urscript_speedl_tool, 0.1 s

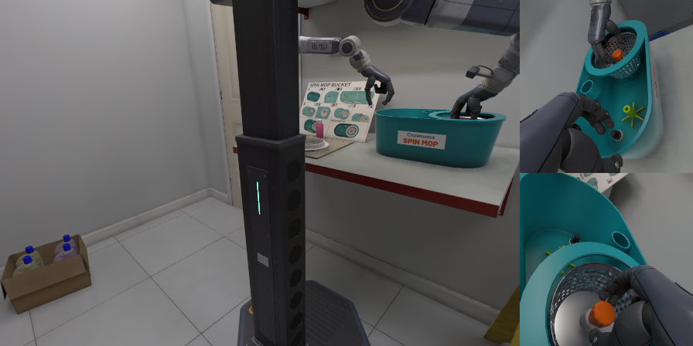R 680 214 931, -6 100 0, -7 -1 100, 41, tips 15 19 125, 24 75 126, 6 74 125, -10 41 66, -22 39 60. L 448 139 1089, 0 100 0, -96 0 28, 35, tips 15 -22 124, 24 -72 125, 6 -72 125, -10 -40 66, -21 -39 60. Base. Camera 1203, -2 35 94, 100 6 0

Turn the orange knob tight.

speedl(in_tool([-0.002, 0.002, 0.005, -0.02, 0.00, -1.89]), a=5) # right
rq_move(147) # right
set_thumb([0.000, 0.000, 0.000]) # right
set_index([0.000, 0.000, 0.000]) # right
set_middle([0.000, 0.000, 0.000]) # right
set_ring([0.000, 0.000, 0.000]) # right
set_little([0.000, 0.000, 0.000]) # right
speedl(in_tool([0.000, 0.000, 0.000, 0.00, 0.00, 0.00]), a=5) # left
rq_move(160) # left
set_thumb([0.000, 0.000, 0.000]) # left
set_index([0.000, 0.000, 0.000]) # left
set_middle([0.000, 0.000, 0.000]) # left
set_ring([0.000, 0.000, 0.000]) # left
set_little([0.000, 0.000, 0.000]) # left
set_base([0.000, 0.000, 0.00])
